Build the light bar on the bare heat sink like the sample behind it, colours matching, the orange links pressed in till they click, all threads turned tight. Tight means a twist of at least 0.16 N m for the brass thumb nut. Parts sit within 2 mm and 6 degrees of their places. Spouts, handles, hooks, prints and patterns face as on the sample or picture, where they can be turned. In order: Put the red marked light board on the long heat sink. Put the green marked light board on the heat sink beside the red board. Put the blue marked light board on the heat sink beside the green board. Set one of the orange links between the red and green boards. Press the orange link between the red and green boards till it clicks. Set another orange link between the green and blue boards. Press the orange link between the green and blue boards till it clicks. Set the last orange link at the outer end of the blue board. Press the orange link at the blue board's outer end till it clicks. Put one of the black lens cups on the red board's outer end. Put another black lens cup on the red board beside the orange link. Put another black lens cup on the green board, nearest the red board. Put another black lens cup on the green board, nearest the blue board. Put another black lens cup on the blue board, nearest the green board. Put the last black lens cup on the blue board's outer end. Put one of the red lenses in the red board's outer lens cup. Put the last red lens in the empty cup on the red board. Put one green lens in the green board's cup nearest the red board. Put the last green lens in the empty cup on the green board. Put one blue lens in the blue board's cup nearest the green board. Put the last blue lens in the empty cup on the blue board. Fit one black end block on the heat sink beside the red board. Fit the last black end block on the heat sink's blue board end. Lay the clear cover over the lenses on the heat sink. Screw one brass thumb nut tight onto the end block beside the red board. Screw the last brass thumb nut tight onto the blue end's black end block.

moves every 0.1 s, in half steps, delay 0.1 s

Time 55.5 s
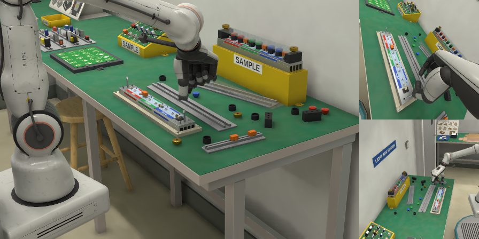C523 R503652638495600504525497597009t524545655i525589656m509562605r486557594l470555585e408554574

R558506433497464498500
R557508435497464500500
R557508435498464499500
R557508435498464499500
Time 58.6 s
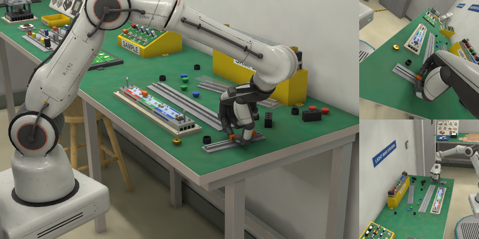C523 R533671605497600503455496589002t524550655i526584656m509562605r486557594l470555585e459569574

Ri500499500
Rt500502499i500499499m500500499r500500499l500500499
Rt500505498i500498498m500500496r500500496l500501497
Rt501508497i501495497m500499495l501500496
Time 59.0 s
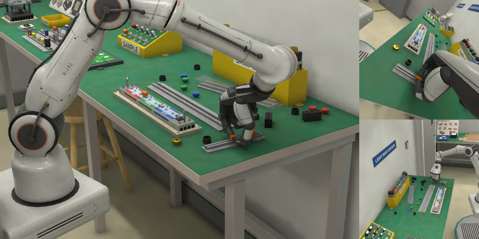C523 R533671605497600503455496589003t524547655i526581656m509562605r486557594l470555585e459569575

Ri501495498m500500495r500500496l501501496
R498498499t501505498m500500495r500500496l501501496
R497498498m500500495r500500496
Rm500500496r500501496l500501497
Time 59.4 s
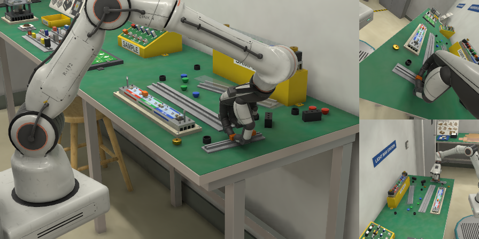C523 R533671605497600503455496589000t524550654i526580656m509562599r486557589l470557580e459569574

Rm500500496r500501496l500501497
Rm500500496r499501496l500501497
Rm500500496r499501496l500501497
R498490499500502500500
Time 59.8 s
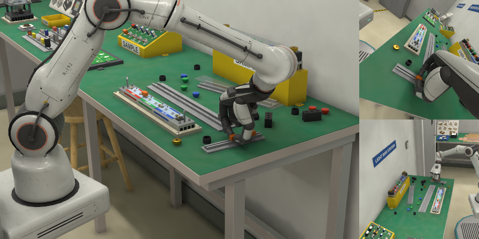C523 R533671605497600503455496589000t525550654i526580656m510562593r486558584l470558576e458569574

R498476499m500502498r500501497l500501498
R492456507501508498500
R480444520501520498500t501505499i501495498m500502498r500502498
R466444532500528500500
